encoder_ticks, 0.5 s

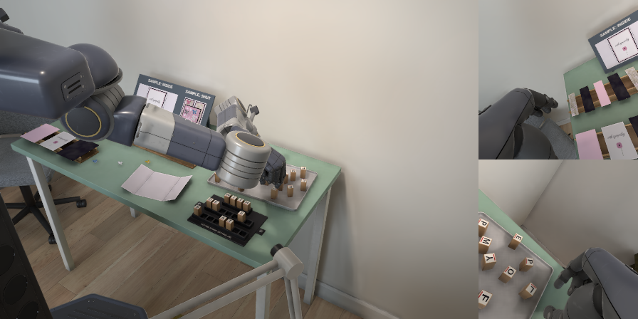R joints 76 71 -103 91 37 -96 117, 407 -490 78, -1 0 -100, -10 -99 0, 15, tips 15 26 124, 15 68 126, 6 44 74, -10 40 66, -21 39 59. L joints 70 72 -52 111 65 -98 24, 455 329 321, 0 0 -100, -100 0 0, 96, tips 15 12 123, 21 -106 124, 4 -106 125, -13 -107 122, -28 -104 102. Torso joints 499. Base. Camera -504 -684 801, 78 25 -57, 30 -95 0
2910,2856,881,3084,2472,961,3379,15,15,26,124,15,68,126,6,44,74,-10,40,66,-21,39,59,2848,2870,1458,3310,2792,931,2321,96,15,12,123,21,-106,124,4,-106,125,-13,-107,122,-28,-104,102,499,0,0,2048

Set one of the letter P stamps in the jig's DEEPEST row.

2750,2888,935,2777,2509,1153,3162,15,15,26,124,15,67,126,6,44,73,-10,40,65,-21,39,59,2848,2871,1459,3310,2793,930,2321,96,15,12,123,21,-106,124,4,-106,125,-13,-107,122,-28,-104,102,499,0,0,2048
